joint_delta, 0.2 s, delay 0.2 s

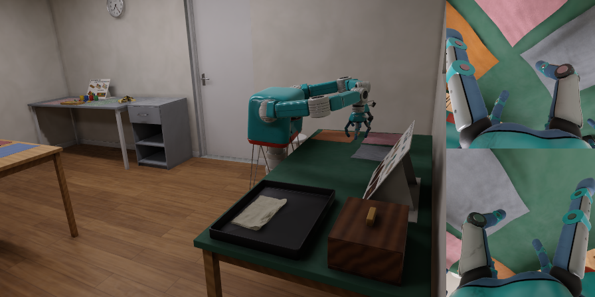R joints 94 49 -72 94 -82 93 64, 493 -152 125, 0 -1 -100, -100 -3 0, 66, tips 0 -40 123, 95 0 110, 0 40 123, -92 0 112. L joints 98 37 -73 86 -81 92 72, 491 75 127, -1 -1 -100, 100 3 -1, 66, tips 0 40 123, 96 0 109, 0 -39 123, -95 0 109. Torso joints 321. Base. Camera 646 -1981 635, -44 85 -29, 90 44 -8

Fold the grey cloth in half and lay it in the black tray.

R499503501502500500498501i502500498m500500500r496500496 L501497499498500501502501t500500500m500500500r499500499 B498506443
